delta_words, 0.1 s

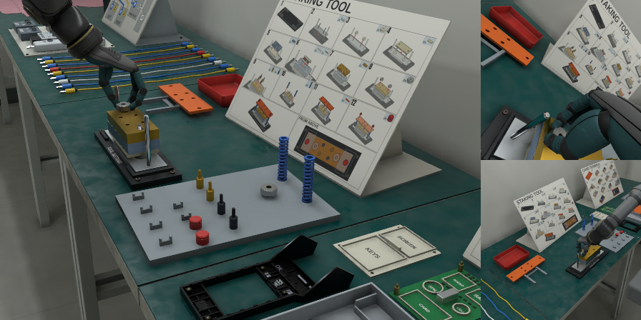R -213 347 989, 1 100 1, 98 -1 20, 11, tips 16 29 103, 17 49 104, 3 56 105. Base. Camera 434, 0 42 91, 100 -1 0

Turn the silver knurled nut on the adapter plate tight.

R near 1 tipaway 0 close 11t502518492i500489495m501487495 B500500500
